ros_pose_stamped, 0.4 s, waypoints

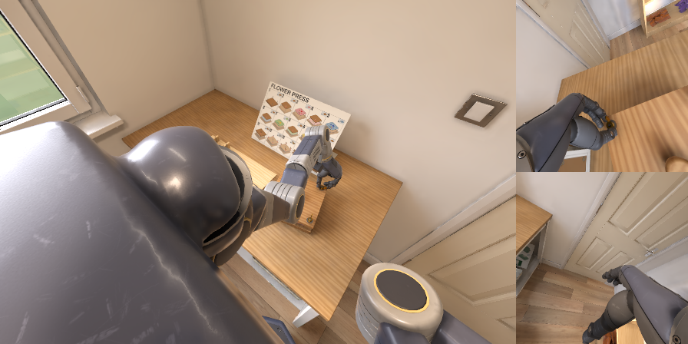R 421 -257 1134, 0 0 -100, 100 0 0, 96, tips 15 -12 123, 21 106 124, 4 106 125, -13 107 122, -28 104 102. L 575 369 887, -13 14 -98, -68 71 19, 14, tips 28 -32 125, 23 -63 126, 6 -58 125, -10 -41 61, -21 -40 56. Base. Head 58 50. Camera 75 66 1587, 34 54 -77, 85 -53 0
right_pose: {position: {x: 0.4207, y: -0.2568, z: 1.1344}, orientation: {x: -0.707, y: -0.707, z: 0.001, w: 0.001}}
right_gripper: {position: 0.0960}
right_thumb: {thumb_x: 0.0149, thumb_y: -0.0120, thumb_z: 0.1231}
right_index: {index_x: 0.0211, index_y: 0.1056, index_z: 0.1242}
right_middle: {middle_x: 0.0039, middle_y: 0.1063, middle_z: 0.1253}
right_ring: {ring_x: -0.0125, ring_y: 0.1067, ring_z: 0.1216}
right_little: {little_x: -0.0282, little_y: 0.1044, little_z: 0.1022}
left_pose: {position: {x: 0.5749, y: 0.3687, z: 0.8874}, orientation: {x: 0.371, y: -0.923, z: -0.092, w: 0.034}}
left_gripper: {position: 0.0138}
left_thumb: {thumb_x: 0.0283, thumb_y: -0.0320, thumb_z: 0.1248}
left_index: {index_x: 0.0228, index_y: -0.0633, index_z: 0.1263}
left_middle: {middle_x: 0.0063, middle_y: -0.0582, middle_z: 0.1246}
left_ring: {ring_x: -0.0098, ring_y: -0.0414, ring_z: 0.0612}
left_little: {little_x: -0.0214, little_y: -0.0398, little_z: 0.0556}
base: {forward: 0.0000, left: 0.0000, turn_left: 0.000}
head: {pan: 1.010, tilt: 0.873}

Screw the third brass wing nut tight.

right_pose: {position: {x: 0.4209, y: -0.2566, z: 1.1344}, orientation: {x: -0.707, y: -0.707, z: 0.001, w: 0.000}}
left_pose: {position: {x: 0.5753, y: 0.3679, z: 0.8864}, orientation: {x: 0.296, y: -0.950, z: -0.096, w: 0.031}}
left_gripper: {position: 0.0001}
left_thumb: {thumb_x: 0.0154, thumb_y: -0.0355, thumb_z: 0.1238}
left_index: {index_x: 0.0239, index_y: -0.0593, index_z: 0.1253}
left_middle: {middle_x: 0.0063, middle_y: -0.0586, middle_z: 0.1247}
left_ring: {ring_x: -0.0098, ring_y: -0.0409, ring_z: 0.0623}
left_little: {little_x: -0.0210, little_y: -0.0397, little_z: 0.0569}
base: {forward: -0.0002, left: 0.0000, turn_left: 0.000}
